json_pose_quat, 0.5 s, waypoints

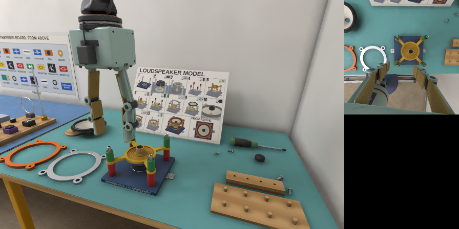R 476 -288 161, -2 -2 -100, -15 -99 3, 90. Camera 95 -565 375, 89 27 -36, 30 -95 2
{"arm": {"position": [0.476, -0.288, 0.161], "rotation": [0.013, 0.997, -0.074, -0.008], "gripper": 0.090}}

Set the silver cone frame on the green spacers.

{"arm": {"position": [0.485, -0.147, 0.102], "rotation": [0.002, 1.000, 0.005, -0.021], "gripper": 0.172}}
